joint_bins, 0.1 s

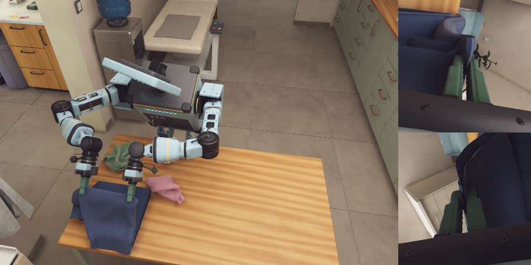R joints 128 43 -92 104 -133 65 -21, 678 -193 962, 79 6 -61, -61 -3 -79, 8. L joints 129 14 -93 92 -136 82 -4, 666 23 964, 79 6 -61, 61 4 79, 7. Torso joints 330. Base. Camera 1281 477 2033, -70 -17 -69, -24 97 0

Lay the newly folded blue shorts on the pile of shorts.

128 131 125 134 124 128 133 10 127 129 127 133 126 131 132 10 127 128 128 128
